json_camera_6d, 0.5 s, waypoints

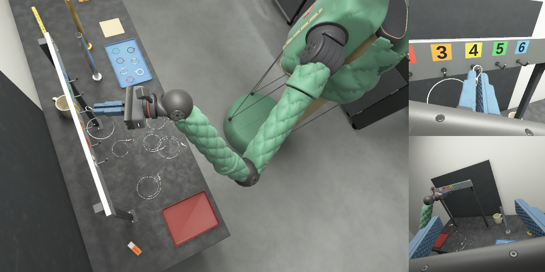R 49 -919 846, -66 69 -28, -75 -62 24, 110. L -281 -71 674, -100 7 -6, -9 -88 47, 5. Camera 1198, 15 -34 -93
{"right": {"position": [0.049, -0.919, 0.846], "rotation": [0.010, -0.365, -0.931, -0.748, -0.620, 0.235], "gripper": 0.110}, "left": {"position": [-0.281, -0.071, 0.674], "rotation": [0.019, -0.476, -0.879, -0.089, -0.877, 0.473], "gripper": 0.005}}

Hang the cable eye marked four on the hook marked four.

{"right": {"position": [0.048, -0.919, 0.846], "rotation": [0.011, -0.365, -0.931, -0.748, -0.620, 0.235], "gripper": 0.110}, "left": {"position": [-0.295, -0.061, 0.687], "rotation": [0.245, -0.527, -0.814, -0.146, -0.850, 0.507], "gripper": 0.000}}
